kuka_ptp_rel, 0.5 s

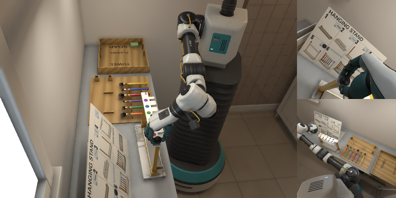R joints 74 -15 39 -42 -100 69, 675 -174 259, 0 0 -100, 39 -92 0, 20, tips 15 28 124, 24 63 126, 7 65 126, -10 40 59, -21 40 53. Torso joints 345. Base. Camera 1276 -101 1016, -72 -15 -68, -25 97 6

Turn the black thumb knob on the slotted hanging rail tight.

PTP_REL {A1 0.11, A2 0.11, A3 -0.13, A4 0.29, A5 0.27, A6 -0.61}
GRIP(24.3)
SET_thumb({thumb_x -1.0, thumb_y -14.3, thumb_z 3.6})
SET_index({index_x 1.9, index_y 10.3, index_z 1.9})
SET_middle({middle_x 0.2, middle_y 11.5, middle_z 3.2})
SET_ring({ring_x 0.1, ring_y -0.4, ring_z 0.1})
SET_little({little_x -0.6, little_y -0.4, little_z 0.1})
